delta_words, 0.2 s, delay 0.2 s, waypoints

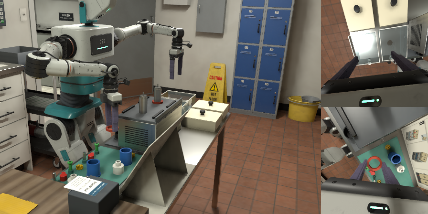R -202 552 1345, 1 100 0, 54 -1 -84, 56. L 110 446 1963, 0 100 0, -39 0 -92, 128. Base. Camera 687, 1 32 95, 100 -3 0

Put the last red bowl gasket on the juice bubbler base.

R right 29 up 103 away 26 cw 23 tipleft 1 close 16 L right 0 B500500500
